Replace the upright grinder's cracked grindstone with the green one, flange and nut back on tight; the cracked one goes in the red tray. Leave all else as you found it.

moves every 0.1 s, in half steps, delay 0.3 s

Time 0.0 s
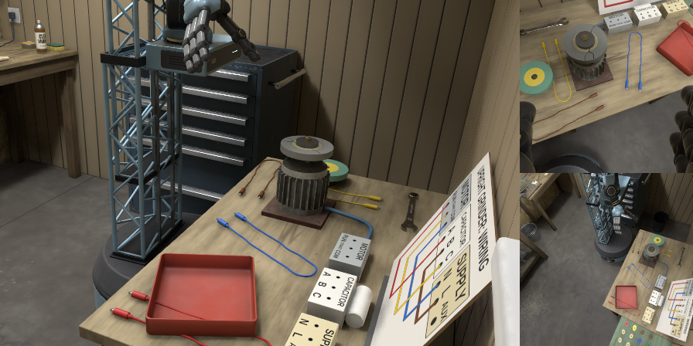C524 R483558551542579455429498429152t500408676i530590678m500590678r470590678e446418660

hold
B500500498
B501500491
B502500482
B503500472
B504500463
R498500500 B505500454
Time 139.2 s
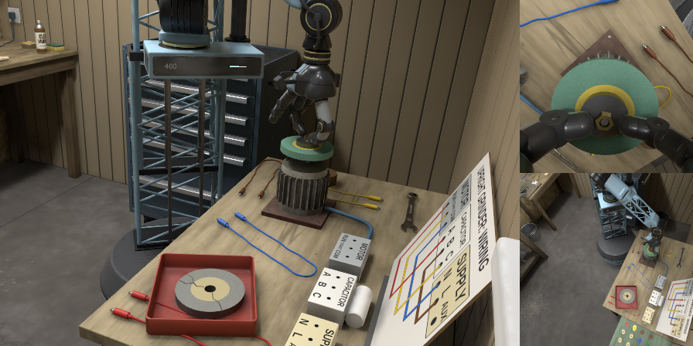C524 R534597521500600499451501587025t500475658i530624657m500523660r470625657e451455556

Rt500504500m500496500
Rt500498500m500496500
R500500500500502500500t500499500m500499500
Rt500501499i500498502m500498499r500498502
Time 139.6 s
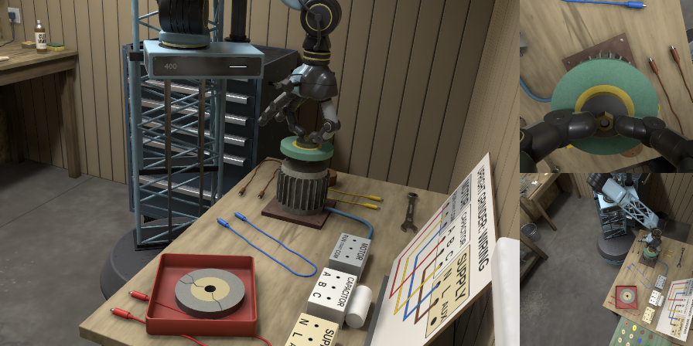C524 R534597521500600500433500574017t500479658i530624657m500519660r470625657e447459552

R500500500500504500500t500504498i500494505m500496497r500494505
R500500500500534500500t500505497i500493506m500494496r500493506
R500498500498572500500t500504498i500492506m500494497r500493506
R500498500498598500500t500505498i500492506m500493498r500492506
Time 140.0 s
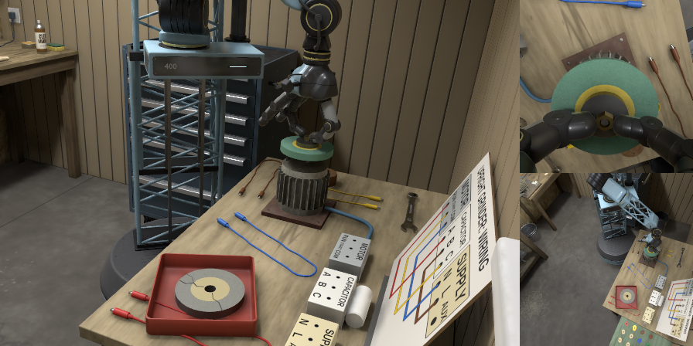C524 R534597521500600500434500575014t500478658i530624658m500516659r470624657e447459553

R500498500500604500500i500492506m500494498r500492506
R500500500500604500500i500492505m500494498r500492506
R500500500500602500500t500505498i500492505m500493497r500492505
R500500500500602500500i500492505r500493504
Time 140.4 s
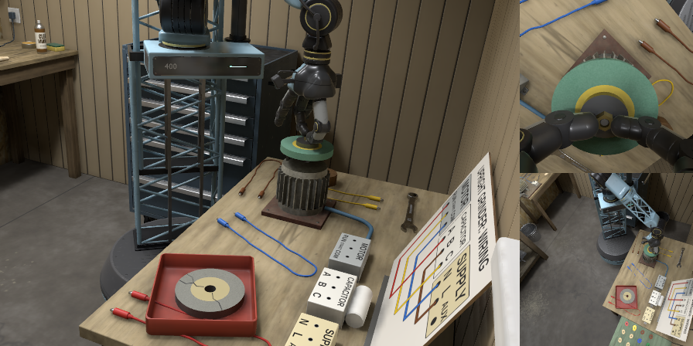C524 R534597521500600499479501598011t500480657i530614665m500515658r470615665e452455557

R500502500500604500500i500492505r500497502
R500500500500606500500t500505498i500492505r500495503
R498500500498606500500i500493504r500495503
R498500500498606500500r500497501
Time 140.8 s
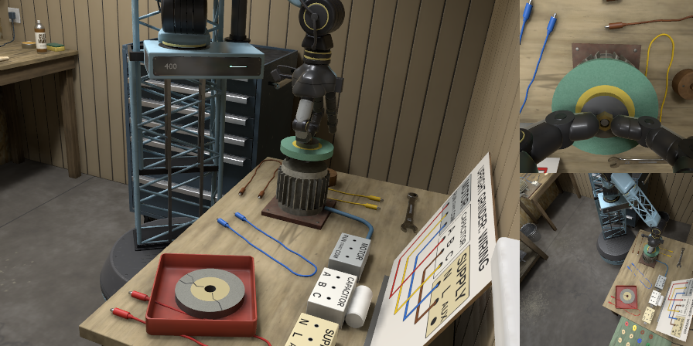C524 R535597521500600500549500587011t500480657i530605671m500515659r470605671e460450563

R498502500500608500500r500499501
R498502500500608500500m500492496r500498501
R498502500500608500500
R498502500500606500500r500501499
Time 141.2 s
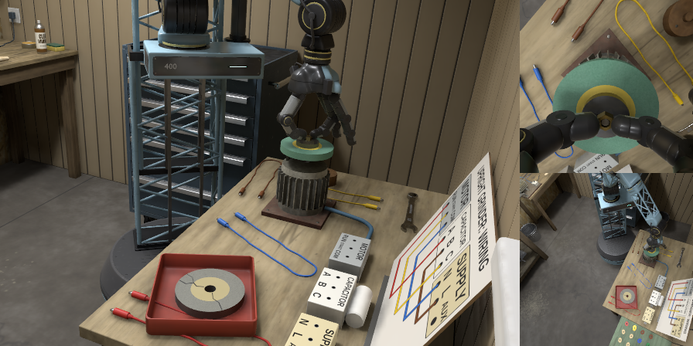C524 R535596521500600499595500530010t500481657i530597676m500515659r470602674e469446570

R498502500500606500500r500500499
R498502500500608500500t500504499r500499500
R498502500498608500500r500497501
R498502500498608500500r500495502
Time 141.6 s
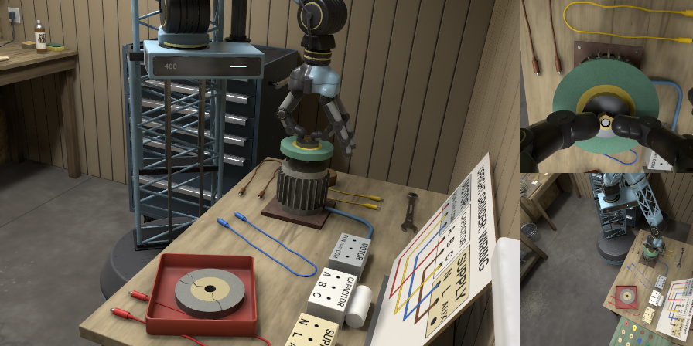C524 R535597521500600500590500456010t500481657i530597676m500515659r470601674e477444576

R498502500500606500500
R498502500500606500500
R498502502500606500500
R498502502498608500500
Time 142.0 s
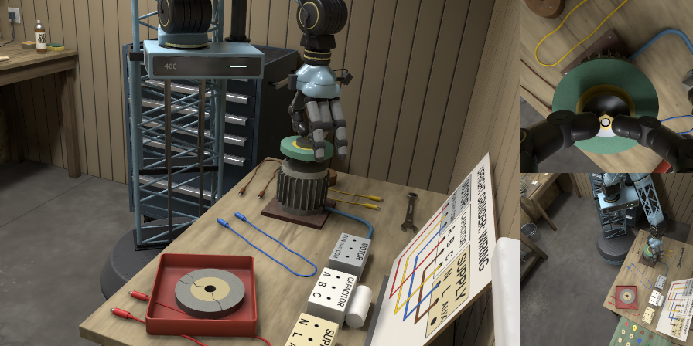C524 R535597521500600500534500406010t500481657i530597676m500515659r470597675e484442582

R498502502500608500500
R498502502500608500500
R498502502500606500500
R498502502498606500500
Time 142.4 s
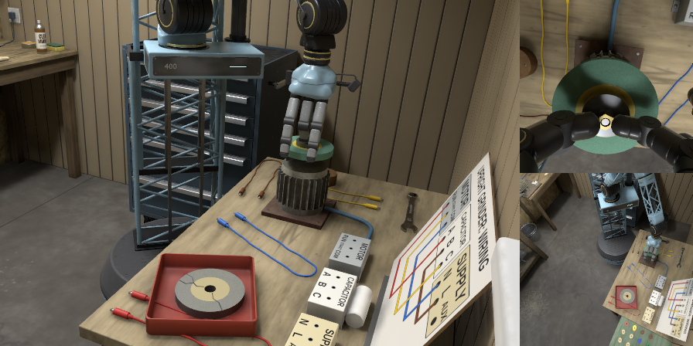C524 R534597521500600500460500408010t500481657i530597676m500515659r470595676e492442587

R498502502500606500500
R498502502500608500500e536508524
R498502502500608502500
R498502502500608502500
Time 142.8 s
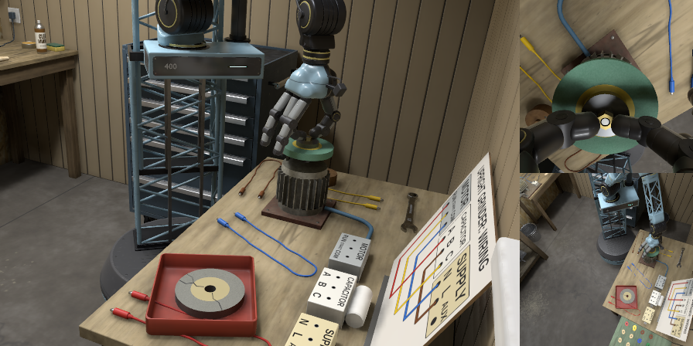C524 R534597521501600500408500461010t500481658i530597676m500515659r470595676e499443593

R500502502500606500500
R500502502500606500500
R498502500500584500500t500502499m500496498
R500502500500546502500t500500499m500500501
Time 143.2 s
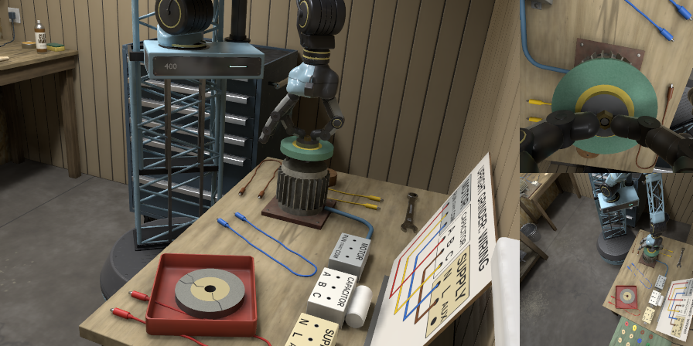C524 R534597521500600500406500535010t500481658i530597676m500514659r470595676e507445598

R498502500t500499500m500501500
Rt500499500
Rt500498500m500502500
Rm500502500
